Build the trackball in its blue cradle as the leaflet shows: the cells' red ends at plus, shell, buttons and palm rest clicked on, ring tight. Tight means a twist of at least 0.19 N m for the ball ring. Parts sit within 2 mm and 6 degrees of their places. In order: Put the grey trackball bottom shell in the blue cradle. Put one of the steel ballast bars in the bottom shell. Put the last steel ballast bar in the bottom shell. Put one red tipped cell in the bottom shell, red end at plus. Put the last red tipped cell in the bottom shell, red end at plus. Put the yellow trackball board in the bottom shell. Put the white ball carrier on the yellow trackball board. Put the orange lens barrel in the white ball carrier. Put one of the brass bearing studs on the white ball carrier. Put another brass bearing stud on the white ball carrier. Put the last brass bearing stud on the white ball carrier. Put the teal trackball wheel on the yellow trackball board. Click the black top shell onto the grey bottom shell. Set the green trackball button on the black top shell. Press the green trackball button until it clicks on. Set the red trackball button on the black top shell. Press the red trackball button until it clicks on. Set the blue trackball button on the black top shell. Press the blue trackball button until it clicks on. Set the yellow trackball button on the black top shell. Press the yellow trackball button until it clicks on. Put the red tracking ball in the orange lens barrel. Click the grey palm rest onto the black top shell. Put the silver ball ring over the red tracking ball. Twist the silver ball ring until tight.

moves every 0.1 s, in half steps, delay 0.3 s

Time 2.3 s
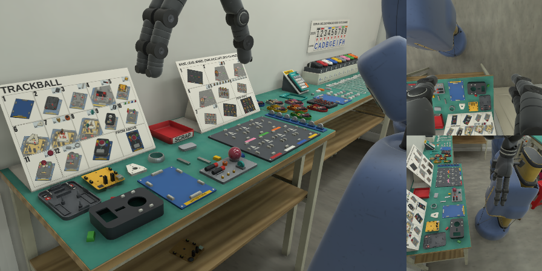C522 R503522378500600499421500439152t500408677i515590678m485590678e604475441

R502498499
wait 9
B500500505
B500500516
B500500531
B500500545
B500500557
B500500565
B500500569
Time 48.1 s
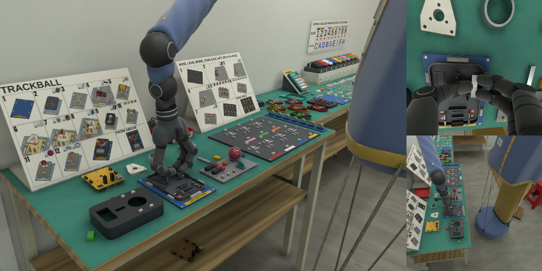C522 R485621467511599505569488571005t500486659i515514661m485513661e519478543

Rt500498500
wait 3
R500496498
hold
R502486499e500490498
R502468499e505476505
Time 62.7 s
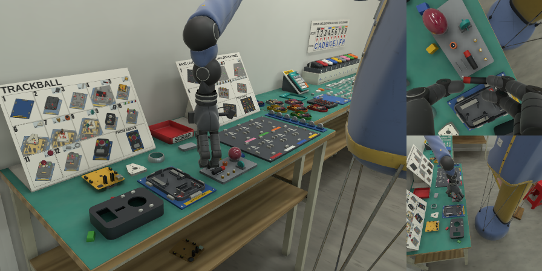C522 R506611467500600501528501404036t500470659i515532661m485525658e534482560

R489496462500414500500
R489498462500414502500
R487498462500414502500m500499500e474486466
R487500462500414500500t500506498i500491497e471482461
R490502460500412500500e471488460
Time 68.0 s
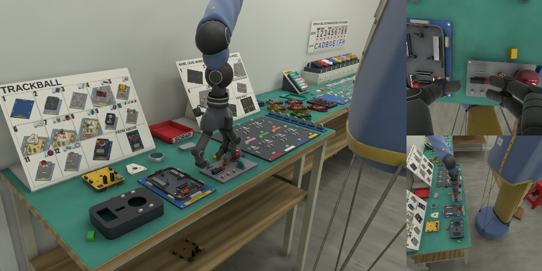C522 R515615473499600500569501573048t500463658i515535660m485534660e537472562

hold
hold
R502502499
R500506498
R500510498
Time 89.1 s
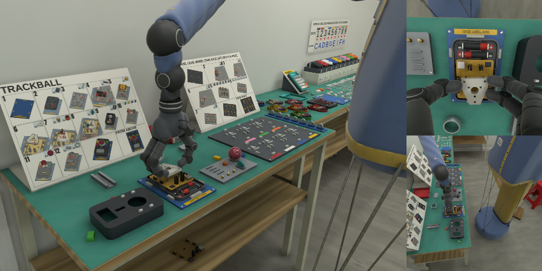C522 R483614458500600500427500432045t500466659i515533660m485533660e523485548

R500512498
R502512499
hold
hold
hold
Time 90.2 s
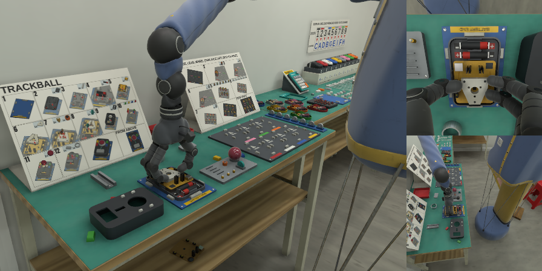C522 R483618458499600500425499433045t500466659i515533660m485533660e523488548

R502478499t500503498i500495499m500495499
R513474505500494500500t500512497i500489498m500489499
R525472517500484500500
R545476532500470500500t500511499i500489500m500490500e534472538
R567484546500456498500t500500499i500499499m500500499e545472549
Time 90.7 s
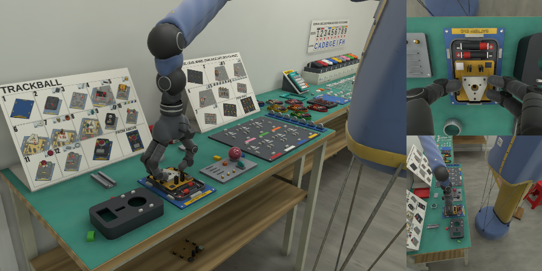C522 R483615458499600500425499433046t500465661i515534661m485533661e524486549

R583494556500448498500t500498500i500498500m500497500e558482556
R587500562500444498500t500501500i500497500m500497500e567490563
R590508560500442498500e569494561
R581508556500446498500t500501500i500500501m500500501
R571518547500456498500t500502499i500499499m500498499
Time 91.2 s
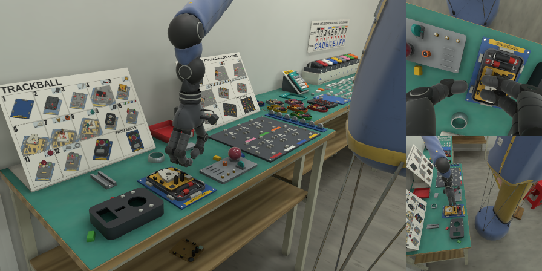C522 R497610469499600500451499413025t500475658i515523660m485523660e534479560

R554518539502464499500t500503500i500499500m500499500
R535520524502476499500t500502499i500498499m500498499
R520520511500488498500t500503499i500496499m500497499
R509512504t500500501i500500501m500500501
R504502499500498500500t500500501i500501501m500501501
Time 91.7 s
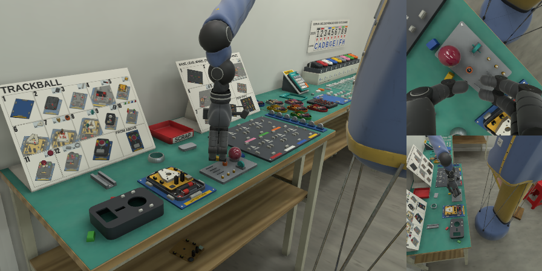C522 R518615484500600500495500400019t500478658i515520660m485519660e550479573

hold
Rm500501500
hold
hold
R498502500
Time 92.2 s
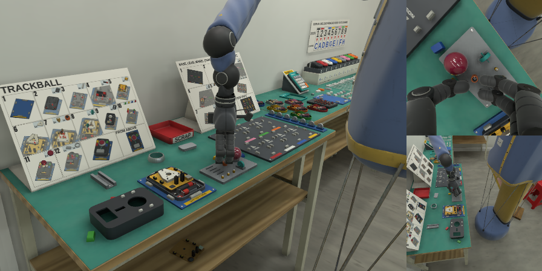C522 R521618486500600500502500400016t500480659i515519660m485518660e553482575

R498506500
R500510498
R503510497
R502506499
R500502498
hold
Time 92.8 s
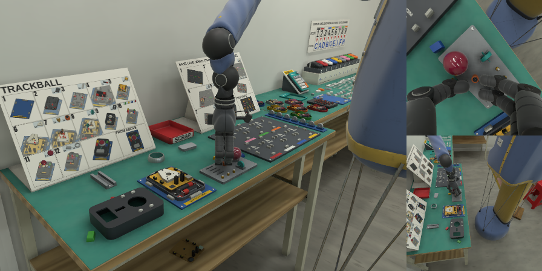C522 R521620486501600500501500400017t500480659i515519660m485519660e553484575

Rt500504500i500496500m500496500
Rt500505500i500495500m500495500
Rt500505500i500495500m500495500
Rt500504500i500495500m500495500
Rt500501500i500498500m500495500
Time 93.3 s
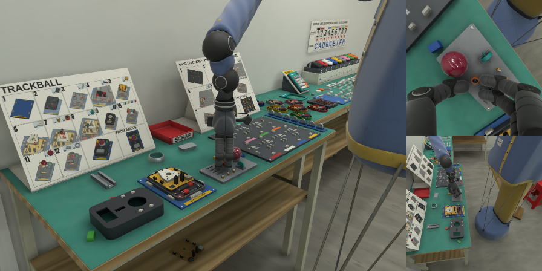C522 R521621486500600500501500400015t500480659i515518660m485518660e553484575

Rt500498500i500499499m500495500
Rm500495500
Rt500502499i500497499m500500499
Rt500505498i500496499m500499499
Rt500507497i500495498m500499498
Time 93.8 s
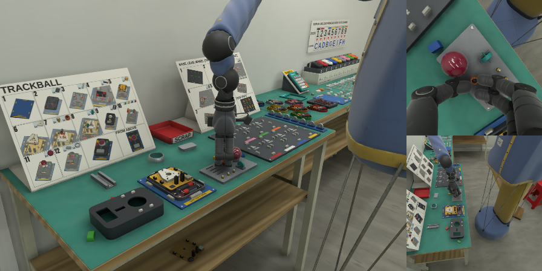C522 R521621486500600500501500400006t500483659i515514660m485510660e553484575

Rt500506497
Ri500493497m500498499
hold
hold
R500488498
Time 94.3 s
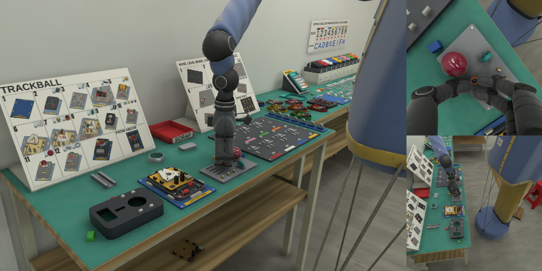C522 R521621486500600500501500400004t500485659i515515661m485508659e553484575

R499478496
R488470489502504500500
R474468481502510500500e481474487
R448470468500520500500e464476472
R427474454500526500500e448484460
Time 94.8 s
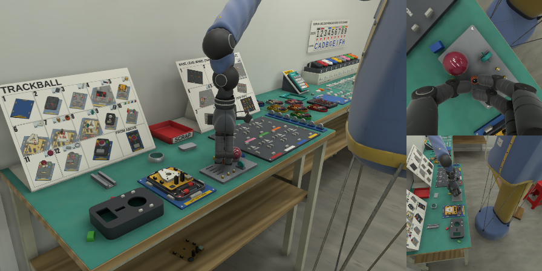C522 R520618486500600500501500400003t500485659i515515662m485507658e552481575

R414480447500530498500e440496452
R407478445500534500500t500504498i500492495e439496447
R409490444500534500500e440506445
R411496444501532502500
R422502451501528502500
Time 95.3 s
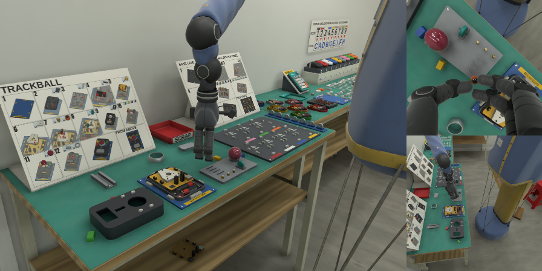C522 R505611477501600500482500402003t500485659i515515662m485507658e540477565

R438512461500524502500
R457514475500516502500
R477516484500508502500
R492510492
hold
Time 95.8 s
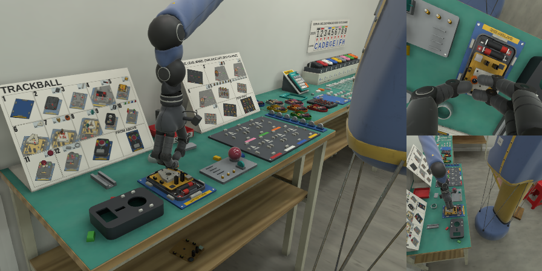C522 R482611463501600500454501411003t500485659i515515661m485507658e525481551

hold
hold
hold
R500502498498500500500
R499506498497500497500
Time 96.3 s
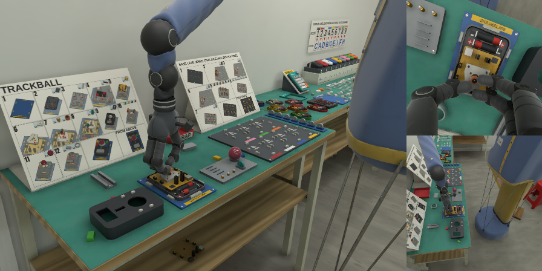C522 R479614461500600500451500413003t500485659i515515661m485507658e523483549

R499508498
R501508496
R503508497
R502508499
R500504498
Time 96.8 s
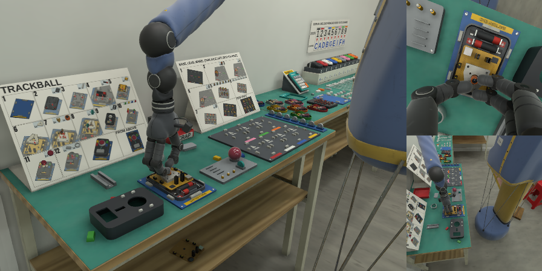C522 R479616461502600498451499413003t500485659i515515661m485507658e524484549

hold
R501498496
hold
hold
hold
Rt500502499i500496498
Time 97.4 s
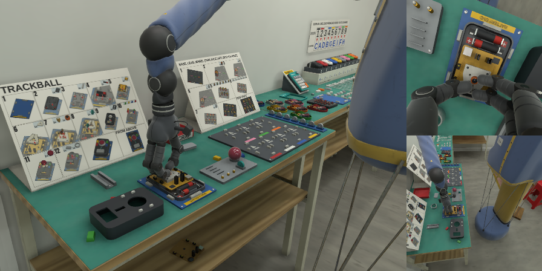C522 R479617461502600498451499413003t500485659i515515661m485507658e524486549

Rt500501500i500499500
Rt500498500i500502500m500502500
Rt500497500i500503500m500503500
Rt500495500i500505500m500506500
Ri500503499m500509501
Rt500498499i500501499
Rt500500499m500505501
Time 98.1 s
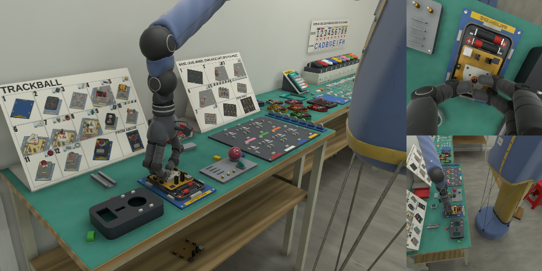C522 R479617461502600498451499413007t500483659i515517661m485509658e524486549

Rm500503501
hold
hold
hold
hold
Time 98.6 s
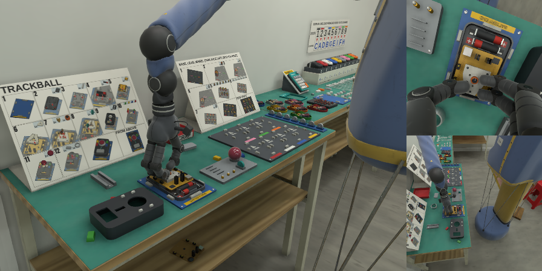C522 R479617461502600498451499413015t500480658i515518660m485518660e524486549

R500496498
R500488498
R500478498
R509472498500494500500t500502500i500499499m500499500
R523472500500482500500t500503499i500497499m500498499
R541474500500462500500t500501500i500499500m500499500e511470513
R562480499500440502500t500502499i500498499m500498499
R579490500501424502500t500500501i500500501m500500501
